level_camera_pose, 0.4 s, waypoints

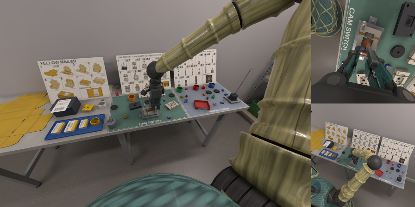R -2 445 482, 0 100 0, -22 0 98, 23. Base. Camera 518, 0 66 75, 100 0 0
R499611371500600500478500598023 B500500500

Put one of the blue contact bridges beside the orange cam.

R499613370500600500478500598014
